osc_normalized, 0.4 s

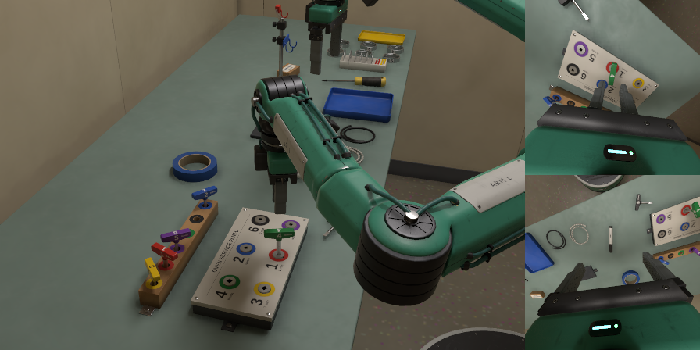R 577 24 326, 0 0 -100, 0 100 0, 110. L 545 340 162, 0 0 -100, -50 87 0, 27. Camera 207 1140 760, 36 -77 -53, -91 -42 0

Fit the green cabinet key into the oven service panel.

[0.000, 0.000, 0.000, 0.000, 0.000, 0.000, -1.00, -0.003, 0.002, 0.062, 0.000, 0.000, 0.000, 0.50]
